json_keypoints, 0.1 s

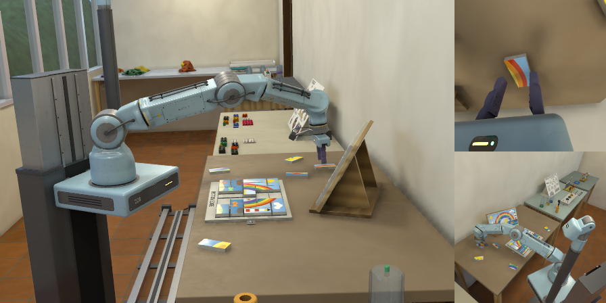R 632 445 38, 7 4 -100, -51 86 0, 41. Base. Camera 1148 -1311 532, -44 86 -25, 90 44 -4
{"arm": {"points": [623.5, 440.2, 157.4, 647.5, 419.0, 37.8, 616.7, 471.6, 37.8]}, "base": [0.0, 0.0, 0.000]}

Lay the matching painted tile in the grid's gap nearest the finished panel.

{"arm": {"points": [623.5, 440.1, 154.9, 647.6, 419.0, 35.3, 616.7, 471.4, 35.3]}}
